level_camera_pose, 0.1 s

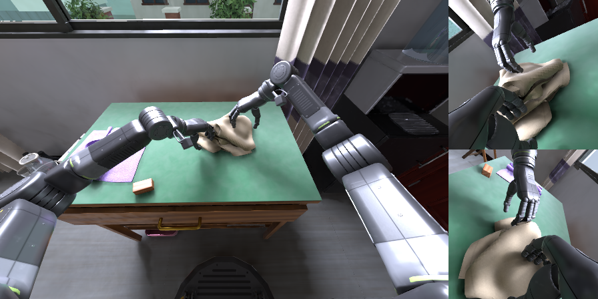R 83 402 473, 0 100 -1, -99 0 11, 70, tips 15 4 124, 20 89 125, 4 89 125, -12 90 122, -27 91 109. L -77 437 410, 14 98 14, -69 20 -70, 46, tips 15 -16 124, 21 -77 126, 4 -77 125, -12 -78 121, -28 -80 109. Base. Head 0 39. Camera 632, 0 76 65, 100 0 0
R521601368500600499401500511070t500500500i500500500m500500500r500500500l500500500 L481609352514598514431520430046t500500500i500500500m500500500r500500500l500500500 B500500500 E500500

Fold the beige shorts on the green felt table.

R521605368500600499401500510070l500501500 L481612353514598515431520430046m500499500r500499500
